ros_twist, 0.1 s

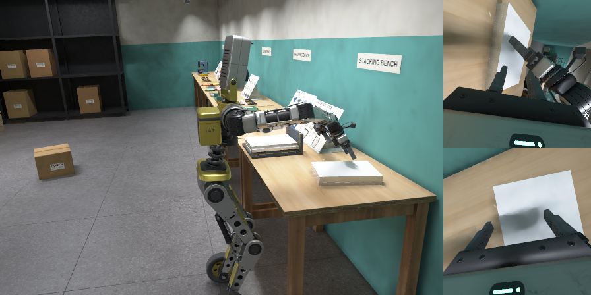R 651 -93 104, 49 -15 -86, -16 -98 8, 107. L 595 33 161, 18 -84 -52, -9 -54 84, 41. Base. Camera -162 -1706 700, 9 95 -30, 99 -10 -4

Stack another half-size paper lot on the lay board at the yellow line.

right_twist: {linear: {x: 0.000, y: 0.012, z: -0.124}, angular: {x: 0.00, y: 0.00, z: 0.00}}
right_gripper: {position: 0.107}
left_twist: {linear: {x: -0.001, y: 0.001, z: -0.118}, angular: {x: -0.04, y: 0.00, z: 0.00}}
left_gripper: {position: 0.041}
cmd_vel: {linear: {x: 0.000, y: 0.000}, angular: {z: 0.00}}
